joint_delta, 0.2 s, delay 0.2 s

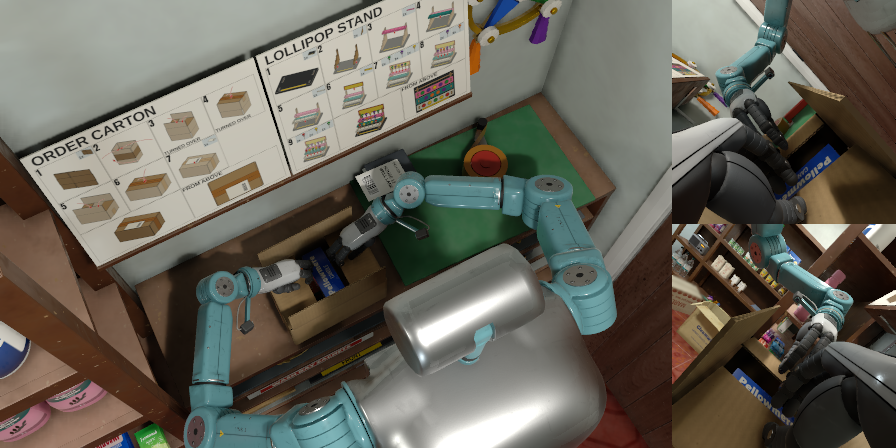R joints 57 29 -75 88 105 -43 -57, 423 23 134, -1 36 -93, -3 93 36, 16, tips 15 33 122, 21 63 124, 4 65 124. L joints 31 40 -34 94 99 -68 -68, 419 140 133, 1 -36 -93, -3 93 -36, 14, tips 16 -34 123, 21 -61 124, 4 -64 124. Torso joints 420. Base. Camera -167 264 1648, 40 -15 -90, -45 -89 -5

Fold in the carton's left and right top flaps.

R559470416485383465628490t501506499i500496499m500496500 L541503428512372483583487t500492498i500506498m500505500
